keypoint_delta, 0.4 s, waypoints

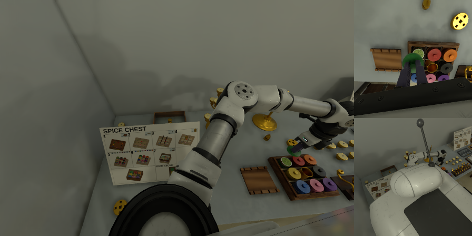R 528 522 284, -1 100 0, 94 1 33, 14. Base. Head -12 48. Camera 695, 0 74 67, 100 0 0

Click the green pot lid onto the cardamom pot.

R518545493514501507488500497 B500500500 E500500
